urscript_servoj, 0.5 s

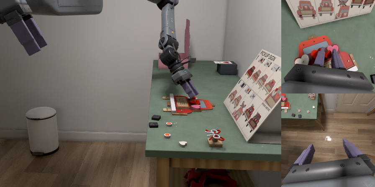R joints 44 111 -45 133 -54 16 -99, 353 -401 361, 32 30 -90, 70 -71 1, 94. L joints 55 69 -113 112 8 -43 -86, 429 343 63, 64 2 -77, 3 -100 0, 25. Torso joints 689. Camera 953 -817 456, -55 78 -30, 82 58 0
servoj([0.7701, 1.9314, -0.7906, 2.3240, -0.9442, 0.2798, -1.7305]) # right
rq_move(0) # right
servoj([0.9523, 1.2123, -1.9649, 1.9600, 0.1428, -0.7505, -1.5084]) # left
rq_move(187) # left
set_torso([0.689])

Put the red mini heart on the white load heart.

servoj([0.7696, 1.9306, -0.7893, 2.3240, -0.9456, 0.2790, -1.7300]) # right
servoj([0.8841, 1.3684, -1.9958, 1.9242, 0.2594, -0.5906, -1.5623]) # left
rq_move(216) # left
